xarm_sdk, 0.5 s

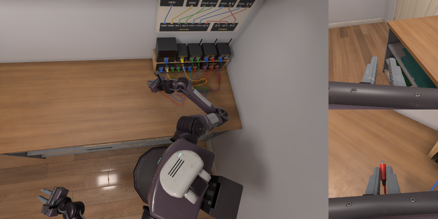R 382 -498 106, 67 -23 -70, -32 -95 0, 11. L 579 300 184, 90 8 -42, 9 -100 0, 21. Base. Camera 200 19 1149, 2 -34 -94, -92 -38 12
right.set_servo_cartesian([382.1, -497.9, 105.6, -179.8, -45.3, -18.8])
right.set_gripper_position(82)
left.set_servo_cartesian([579.1, 299.9, 184.5, 179.6, -65.1, 5.7])
left.set_gripper_position(159)
base.move(0.0, 0.0, 0.0)

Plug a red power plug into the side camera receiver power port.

right.set_servo_cartesian([270.2, -548.9, 125.8, -180.1, -45.0, -27.8])
right.set_gripper_position(1)
left.set_servo_cartesian([578.9, 299.9, 184.8, 179.4, -65.0, 5.8])
